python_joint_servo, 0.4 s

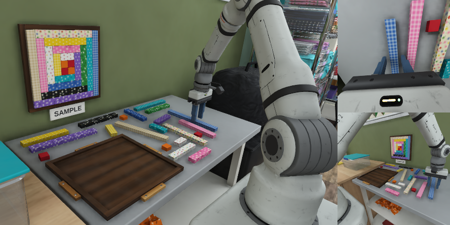R joints 34 39 99 0 42 -38, 522 -312 30, 1 0 -100, -7 100 0, 41. Torso joints 443. Base. Camera -43 513 434, 61 -70 -37, -72 -69 9
arm.servo_j([0.594, 0.674, 1.731, 0.001, 0.728, -0.662])
arm.gripper.move(0.041)
torso.move(0.443)
base.move(0.000, 0.000, 0.000)

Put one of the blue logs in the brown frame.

arm.servo_j([0.590, 0.684, 1.737, -0.011, 0.712, -0.649])
arm.gripper.move(0.020)
